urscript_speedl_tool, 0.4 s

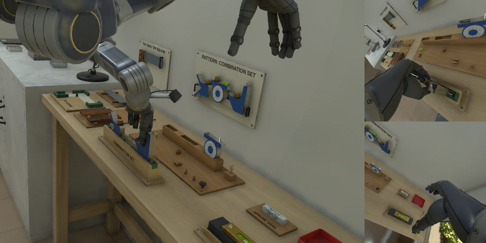R 151 92 679, 0 100 0, 83 0 56, 96, tips 15 -12 123, 21 106 124, 4 106 125, -13 107 122, -28 104 102. L -64 434 996, 0 100 0, -8 -1 -100, 13, tips 15 -32 125, 24 -61 126, 6 -61 125, -10 -40 66, -21 -39 59. Base. Camera 534, 4 34 94, 99 -12 0

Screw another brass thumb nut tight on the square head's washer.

speedl(in_tool([0.000, 0.000, 0.000, 0.00, 0.00, 0.00]), a=5) # right
rq_move(0) # right
set_thumb([0.000, 0.000, 0.000]) # right
set_index([0.000, 0.000, 0.000]) # right
set_middle([0.000, 0.000, 0.000]) # right
set_ring([0.000, 0.000, 0.000]) # right
set_little([0.000, 0.000, 0.000]) # right
speedl(in_tool([0.001, 0.000, 0.000, 0.01, 0.00, 0.24]), a=5) # left
rq_move(255) # left
set_thumb([0.002, -0.011, -0.003]) # left
set_index([-0.001, 0.011, 0.000]) # left
set_middle([0.001, 0.008, -0.001]) # left
set_ring([0.000, -0.001, -0.011]) # left
set_little([0.001, 0.000, -0.008]) # left
set_base([0.000, 0.000, 0.000])
